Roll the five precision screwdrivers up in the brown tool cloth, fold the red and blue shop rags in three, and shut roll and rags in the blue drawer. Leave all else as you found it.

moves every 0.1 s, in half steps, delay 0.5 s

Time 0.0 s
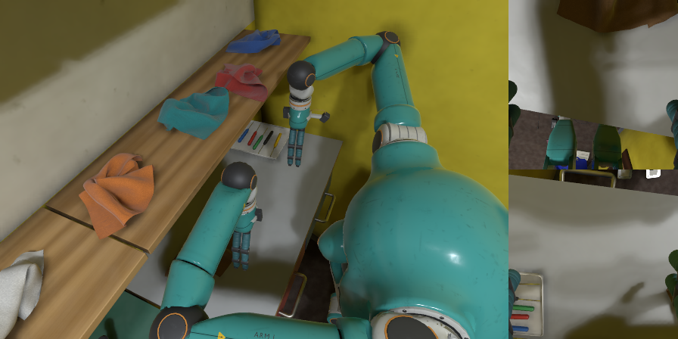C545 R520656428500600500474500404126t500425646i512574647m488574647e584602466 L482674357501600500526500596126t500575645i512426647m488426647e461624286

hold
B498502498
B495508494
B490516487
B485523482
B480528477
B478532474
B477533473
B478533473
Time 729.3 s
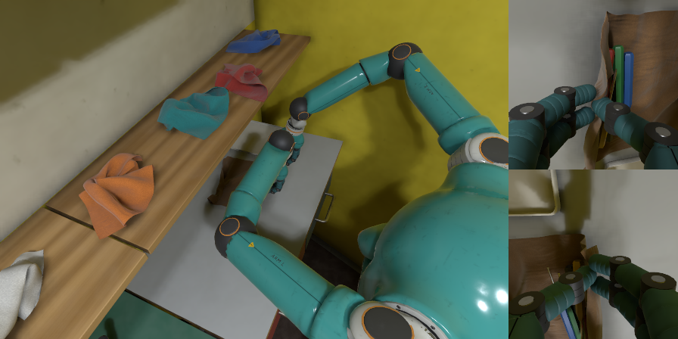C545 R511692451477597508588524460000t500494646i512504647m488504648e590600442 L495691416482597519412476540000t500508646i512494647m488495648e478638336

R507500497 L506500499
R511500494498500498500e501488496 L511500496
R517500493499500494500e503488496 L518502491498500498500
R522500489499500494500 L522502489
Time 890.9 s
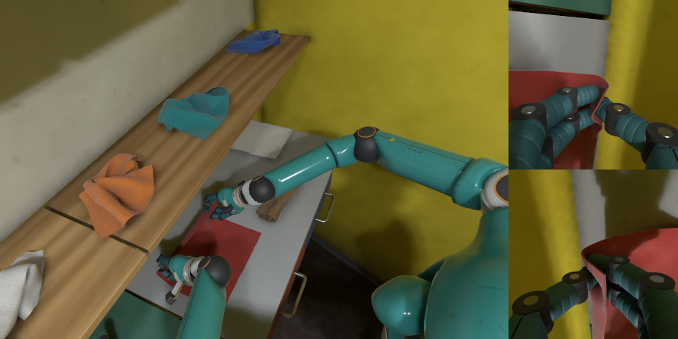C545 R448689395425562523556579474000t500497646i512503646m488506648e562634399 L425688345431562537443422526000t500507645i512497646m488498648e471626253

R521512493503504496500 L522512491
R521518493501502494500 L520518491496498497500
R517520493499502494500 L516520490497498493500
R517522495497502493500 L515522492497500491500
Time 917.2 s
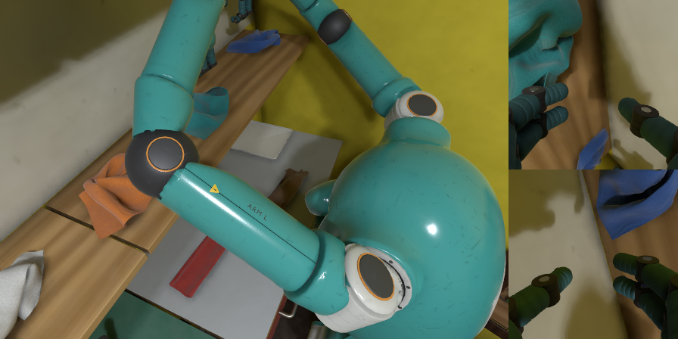C545 R475576493467579552560560447033t500473645i512524647m488524646e546583463 L455576418463575554440436548044t500531646i512470647m488470647e463566321

R500524512487524508500t500507498i500495499m500495499
R498522512485524508500t500500501i500500501m500500501
R498522514485524508500t500498501i500501501m500501501
R498524514485526508500m500502500 L500500500
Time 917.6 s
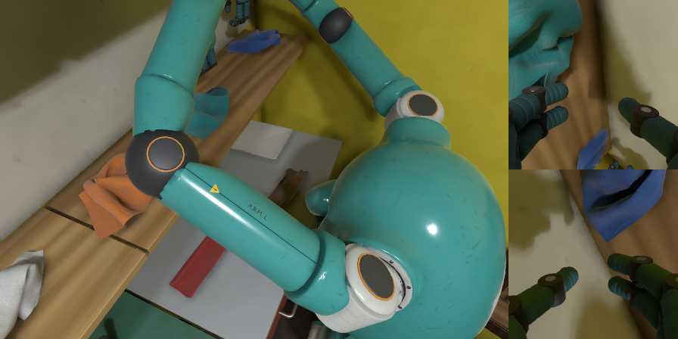C545 R475581495472582549546557432025t500478645i512520646m488521646e547583463 L455576418463575554440436548044t500531646i512470647m488470647e463566321

R500524512487526508500i500501500
R500522512487524506500
R500522514485524506500
R498524514485526508500
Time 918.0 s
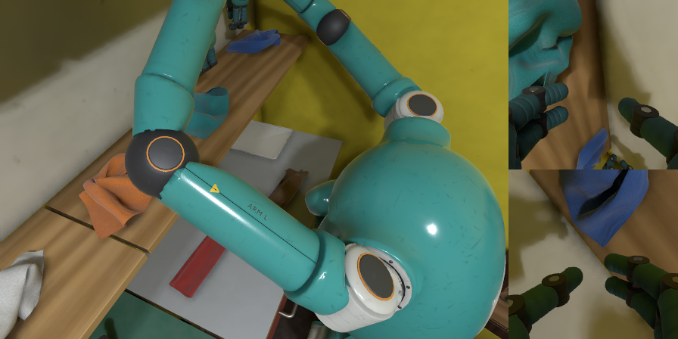C545 R475585498476586545529551419020t500481645i512518646m488519647e546584463 L455576418463575555440436548044t500531646i512470647m488470647e463566321

R496524512487526508500
R494524511487526504500
R492522511488526500500
R492522511488526500500
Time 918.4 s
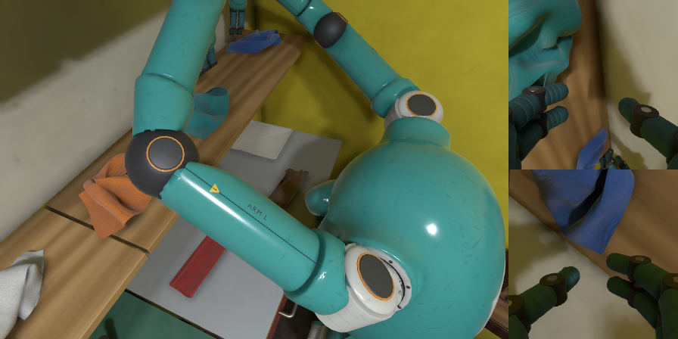C545 R475591500479589540511543410023t500479646i512520647m488520646e544585463 L455576418463575554440436548044t500531646i512470647m488470647e463566321

R490520511488526502500
R490522511488528502500
R492520511490526500500
R495516507492520499500e466472448
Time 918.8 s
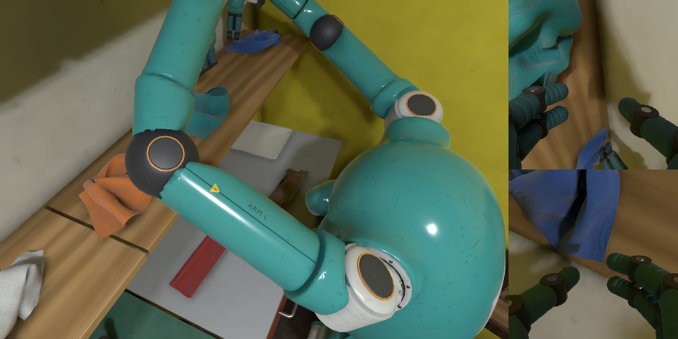C545 R474596503483592534491533406023t500479646i512520647m488520646e541586461 L455576418463575554440436548044t500531646i512470647m488470647e463566321

R499510504496512499500e476476458
hold
R502500500500502500500
hold
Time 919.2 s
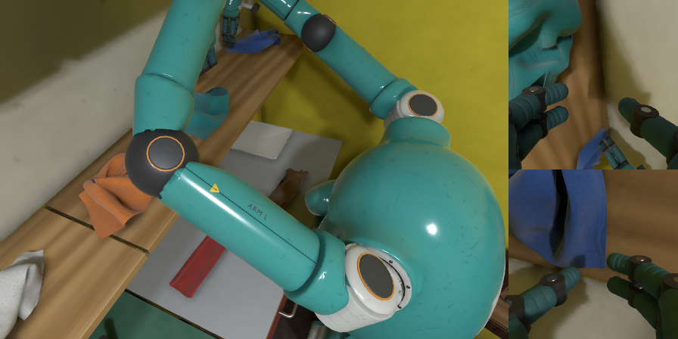C545 R472601505488595529472524407024t500479646i512520647m488520646e535584455 L455576418463575554440436548044t500531646i512470647m488470647e463566321

hold
hold
R498504500498498502500
R498510502495498503500
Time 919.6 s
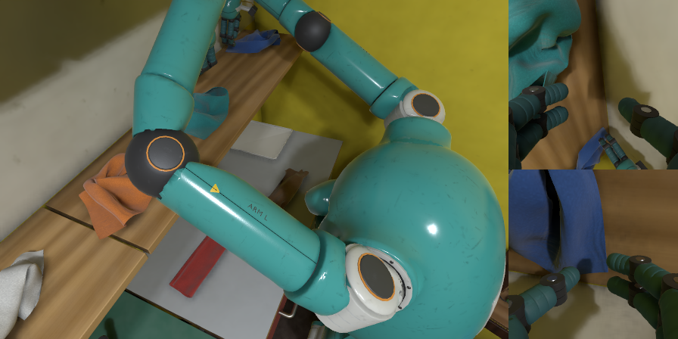C545 R472602505491596527465522409024t500479646i512520647m488520646e530579447 L455576417463575555440436548044t500531646i512470647m488470647e464566320

R497516504493498503500
R497520506493496503500
R497522504491496503500
R499522504491498503500
